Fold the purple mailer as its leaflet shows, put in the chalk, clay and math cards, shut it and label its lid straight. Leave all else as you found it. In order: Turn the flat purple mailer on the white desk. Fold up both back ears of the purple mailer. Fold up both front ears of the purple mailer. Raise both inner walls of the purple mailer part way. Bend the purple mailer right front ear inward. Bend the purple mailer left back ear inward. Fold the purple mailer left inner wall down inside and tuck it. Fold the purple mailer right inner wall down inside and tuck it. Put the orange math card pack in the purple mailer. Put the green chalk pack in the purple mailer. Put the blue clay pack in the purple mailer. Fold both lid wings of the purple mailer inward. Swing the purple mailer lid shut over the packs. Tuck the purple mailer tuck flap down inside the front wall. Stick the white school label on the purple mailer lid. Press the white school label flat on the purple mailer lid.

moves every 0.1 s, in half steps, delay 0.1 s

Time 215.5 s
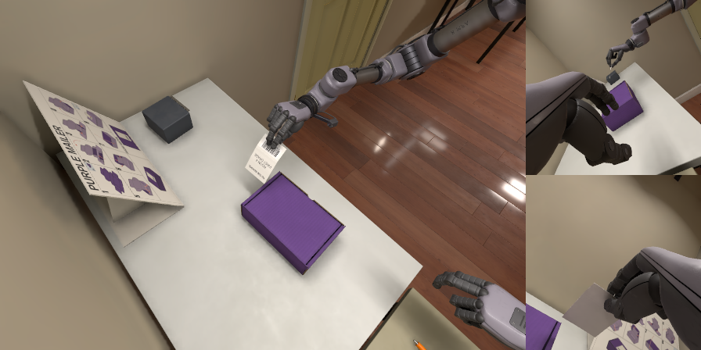C558 R512642357441553439463415462000t515541623i521553625m505553624r488543556l472540551e621633433 L599645269470591529564542436055t515488624i524418626m505418625r489460566l473463560e704627255

R537500411500502500500
R539500409
R537500416502502499500
R529500431
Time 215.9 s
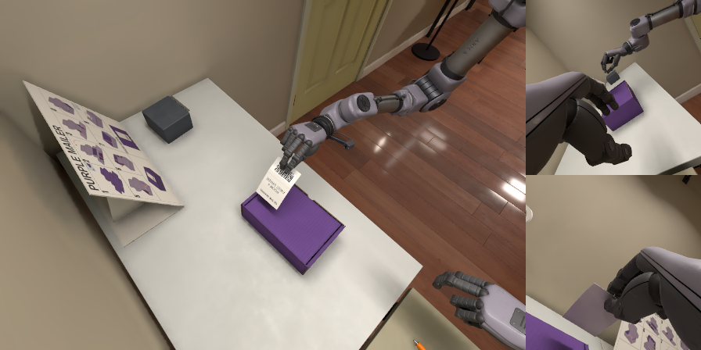C558 R520642338441553439463415463000t515541623i521553625m505553624r488543556l472540551e632641408 L599645269470591529564542436055t515488624i524418626m505418625r489460566l473463560e704627255

R521500451
R509500478
hold
hold
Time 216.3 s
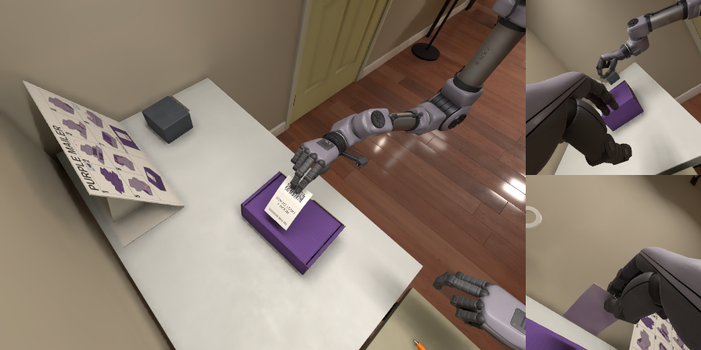C558 R525642327440553440462415462000t515541623i521553625m505553624r488543556l472540551e638641394 L599644269470591529564542436055t515488624i524418626m505418625r489460566l473463560e704627254

R500500500
R500502500501500502500
R500508500503500503500
R499520503503498503500
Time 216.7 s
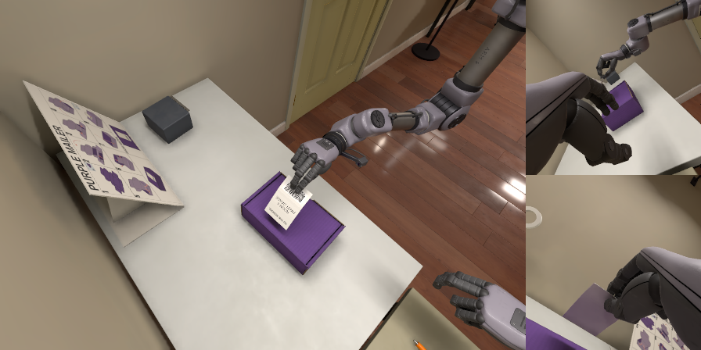C558 R525642327440553440463415462000t515541623i521553625m505553624r488543556l472540551e638641394 L599645269470591529564542436055t515488624i524418626m505418625r489460566l473463560e704627254

R499534503
R501542504501500502500
R506542504
R509538508
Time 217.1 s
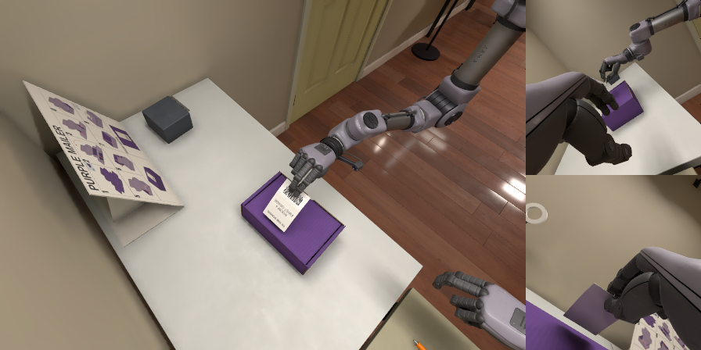C558 R525649328440553440465415460000t515541623i521553625m505553624r488543556l472540551e637641397 L598645269470591530564542436055t515488624i524418626m505418625r489460566l473463560e704627254

R510534511
R511530513
R513530513
R512530511
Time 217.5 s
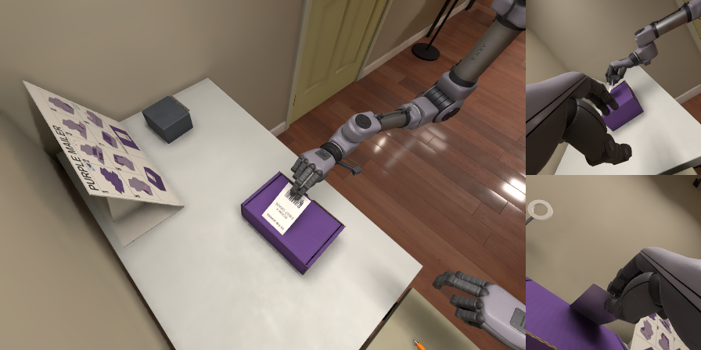C558 R527656330439553441465415460000t515541623i521553625m505553624r488543556l472540551e637641402 L599645269470591530564542436055t515488624i524418626m505418625r489460566l473463560e704627254

R509528508
R506526506
R504524505
R501520504
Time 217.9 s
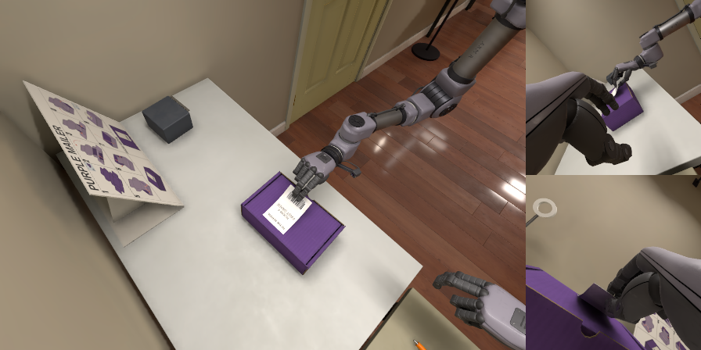C558 R529663332439553441465415461000t515541623i521553625m505553624r488543556l472540551e637641407 L599645269470591529564542436055t515488624i524418626m505418625r489460566l473463560e704627254

R501510502
hold
hold
hold
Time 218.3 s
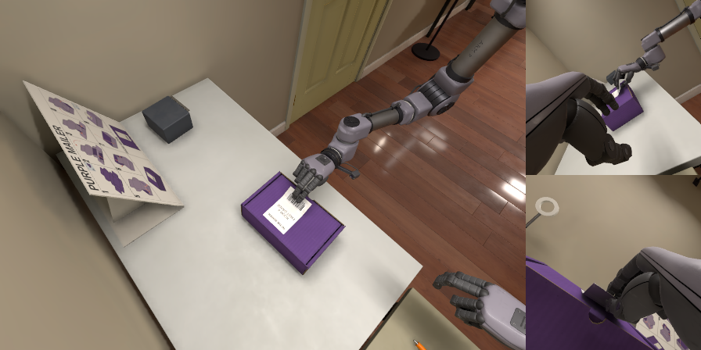C558 R529665332439553441465415461000t515541623i521553625m505553624r488543556l472540551e636641408 L599645269470591529564542436055t515488624i524418626m505418625r489460566l473463560e704627254

hold
hold
R499500503
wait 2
R498498501t501508497m500497499
Rt500503499i500497499m500499499
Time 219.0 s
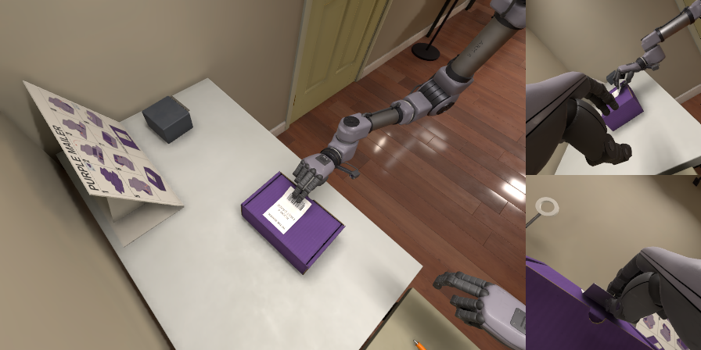C558 R529665332439553440465415460000t515541623i521553625m505553624r488543556l472540551e635641408 L599645269470591529564542436055t515488624i524418626m505418625r489460566l473463560e704627254

R500496500t500499500i500501500m500501500
R500496500502500499500m500500499
R497496499506498492500m500501500
R497496497510496486500t500499500i500501500
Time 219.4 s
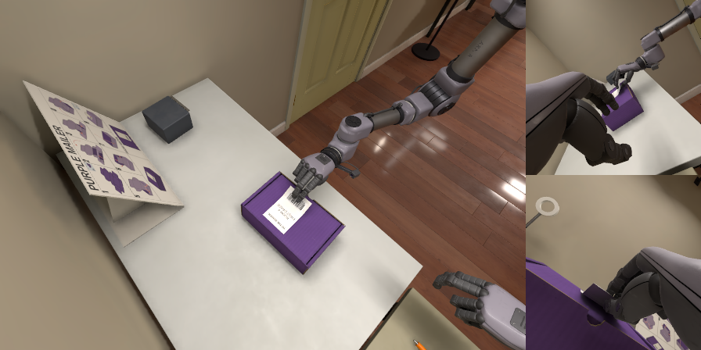C558 R529665332440554441464416459000t515540623i521554625m505553624r488543556l472540551e636641408 L599645269470591530564542436055t515488624i524418626m505418625r489460566l473463560e704627254

R494496496513498483500t500498500i500502500m500502500
R494496496518498479500t500493500i501506500m500506500r500499502l500499501
R492496494521496474500t500488501i501509501m500510501r500499505l500499504
R491496492524496471500t500487501i501508501r500497507l500499504
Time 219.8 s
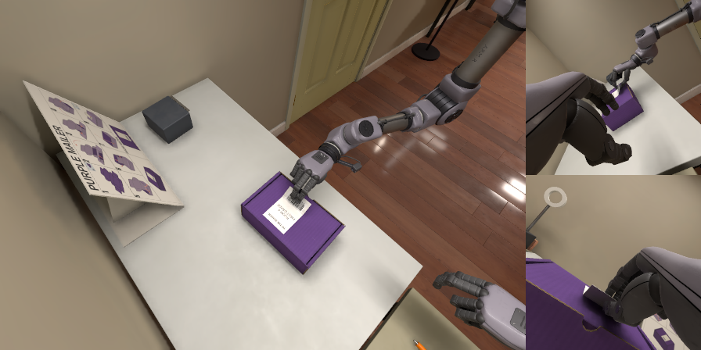C558 R529664332451569446454427449006t515536623i521557625m505557624r488542557l472540552e638642399 L599645269470591529564542436055t515488624i524418626m505418625r489460566l473463560e704627254

R492496494524498471500t500492501i500502501m500502501r500498506l500499505
R492496494523498469500t500493500i500503500m500502500r500499505l500499504
R490496495523496469500t500491500i501505500m500505500r500500503l500499504
R490498495523496469500t500491499m500506500r500500502
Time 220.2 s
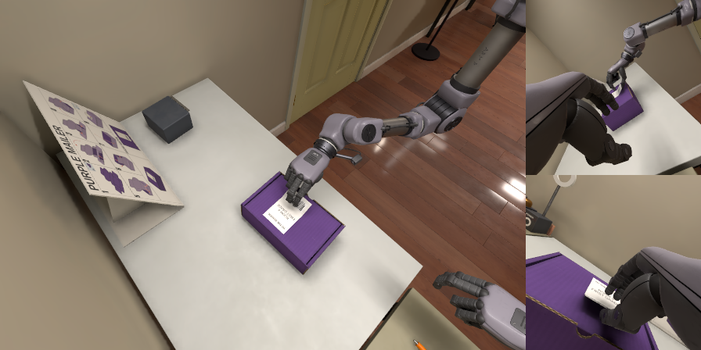C558 R528664330471586458441449437023t515525624i522563626m505563625r489540564l473538557e633641390 L599645269470591529564542436055t515488624i524418626m505418625r489460566l473463560e704627255

R490498495521498468500i500504500
R490498497519498468500t499497500r500500501
R490500497519498468500t499499500
R490502497519498468500t499501501
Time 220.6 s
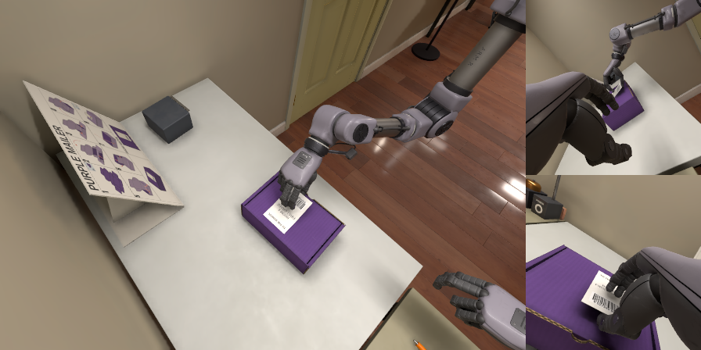C558 R527664330494596471433475430035t516518624i522568626m505568625r489540566l473538559e622638384 L599645269470591529564542436055t515488624i524418626m505418625r489460566l473463560e704627254

R488500496518496466500t499503501
R490500497518496471500t498504501
R493500498513498477500t498504500
R496500499507500485500t498503500
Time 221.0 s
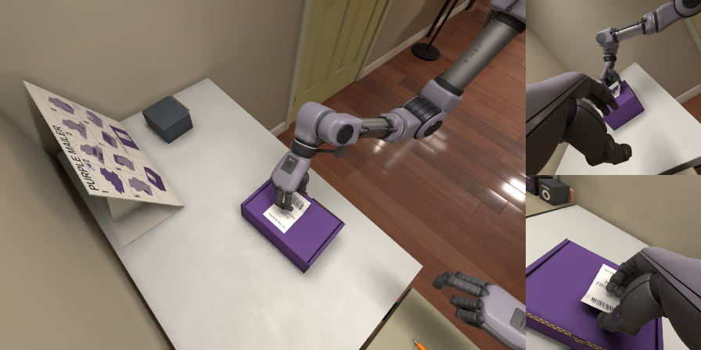C558 R526665330517597484431500427032t516521625i522568626m505568625r489540566l473538559e610633378 L598645269470591529564542436055t515488624i524418626m505418625r489460566l473463560e704627255

Rt498503499
hold
R500500500
Rt501501500
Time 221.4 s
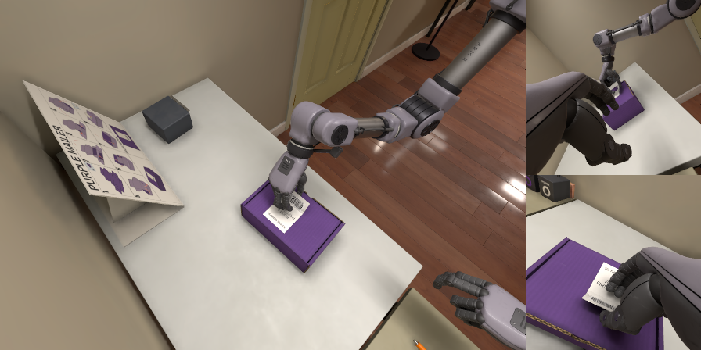C558 R525665330521597486431505427029t514525624i522568626m505568625r489540566l473538559e606632377 L599645269470591530564542436055t515488624i524418626m505418625r489460566l473463560e704627254

hold
hold
R501500497
hold
hold
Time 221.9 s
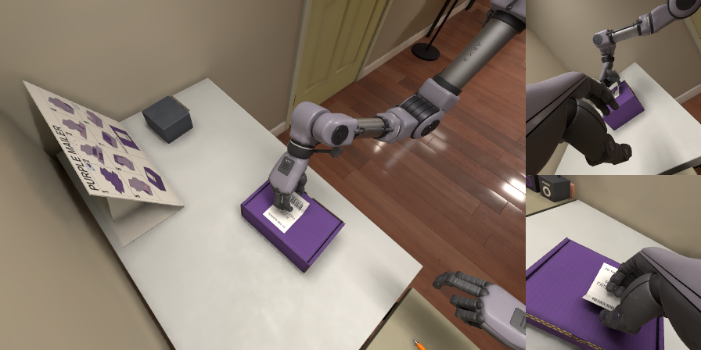C558 R525665329521597486431504427028t515525624i522568626m505568625r489540566l473538559e606632377 L599645269470591530564542436055t515488624i524418626m505418625r489460566l473463560e704627254

hold
R497506497505496496500t500498500i500503500m500502500
R494510494508494493500i500502500
R494506496504496494500t500495500i500505500m500505500
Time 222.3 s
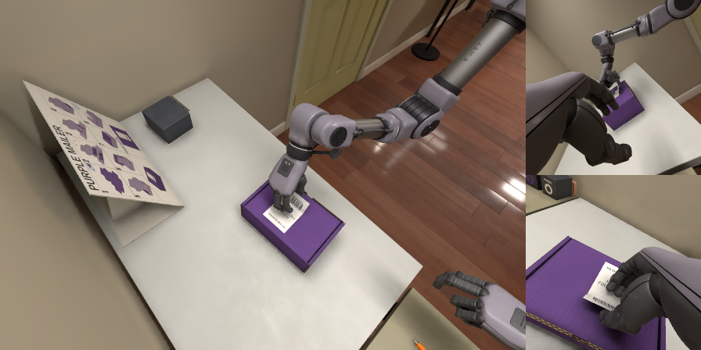C558 R525666329523597489433507426029t515524624i522569626m505568625r489540566l473538559e606631376 L599645269470591529564542436055t515488624i524418626m505418625r489460566l473463560e704627254

R503504501t500493500i501507500m500511501
R506504506t500490500i501510500m500517501
R506502506t500489500i501511500m500521501
R506502504m500521501
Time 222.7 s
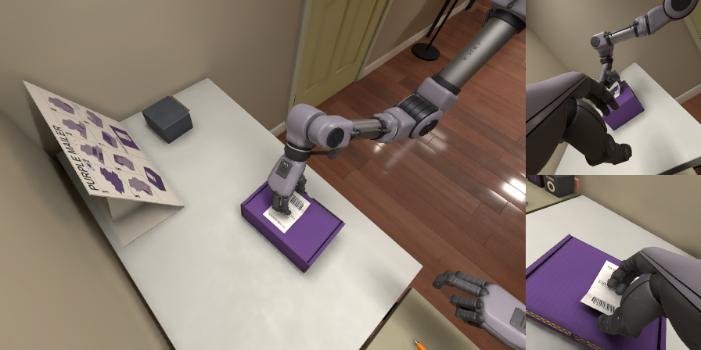C558 R525666330525596490434509426045t515516624i523578626m505574624r489540566l473538559e604630376 L599645269470591530564542436055t515488624i524418626m505418625r489460566l473463560e704627254

R506504504500500500500m500518501
R506506504
R506506504500500500500
R506506504
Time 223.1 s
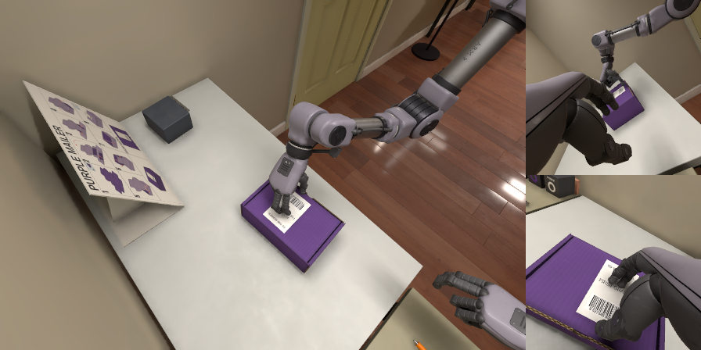C558 R526665330524597489434508426060t515510624i524584626m505587624r489540566l473538559e605631376 L599645269470591530564542436055t515488624i524418626m505418625r489460566l473463560e704627254

R506504504500500500500t500498500i500502500m500509502
R506494504498500501500m500507502
R503484501496500501500
R483488481493502504500m500497501
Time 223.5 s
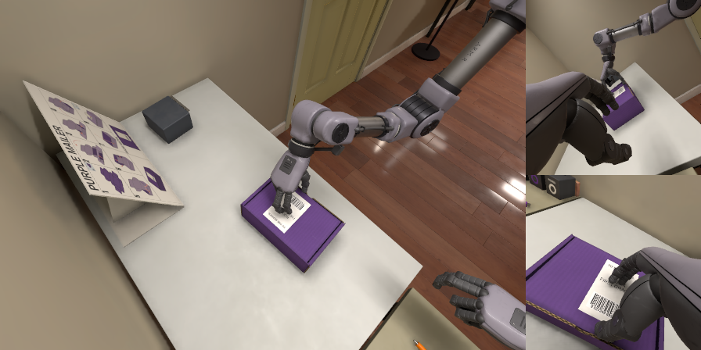C558 R527664331523597488434506426067t515509624i524585626m505595626r489540566l473538559e606632378 L599645269470591530564542436055t515488624i524418626m505418625r489460566l473463560e704627254

R466500461488504508500m500492500
R468510462490504508500m500491499
R478514474492502507500m500494499
R490516489
